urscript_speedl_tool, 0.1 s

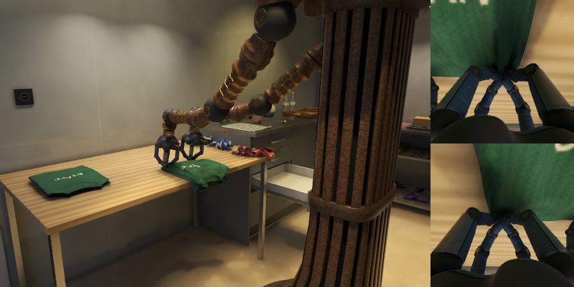R -149 492 1763, -15 98 15, -99 -15 -3, 5, tips 0 -13 174, 6 -1 169, 1 11 172, -9 0 171. L -277 493 1633, -15 98 14, 1 15 -99, 4, tips 0 14 173, 11 -2 172, 0 -9 171, -8 2 170. Base. Camera 1319, 0 22 98, 100 0 0

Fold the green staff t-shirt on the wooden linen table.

speedl(in_tool([0.004, -0.014, -0.106, 0.00, 0.00, 0.00]), a=5) # right
rq_move(220) # right
set_thumb([0.000, -0.142, 0.044]) # right
set_index([0.172, 0.000, 0.053]) # right
set_middle([0.000, 0.173, 0.053]) # right
set_ring([-0.172, -0.001, 0.053]) # right
speedl(in_tool([0.009, 0.006, -0.110, 0.00, 0.00, 0.00]), a=5) # left
rq_move(217) # left
set_thumb([0.000, 0.143, 0.034]) # left
set_index([0.181, 0.001, 0.054]) # left
set_middle([-0.001, -0.181, 0.053]) # left
set_ring([-0.181, 0.004, 0.051]) # left
set_base([0.000, 0.000, 0.00])
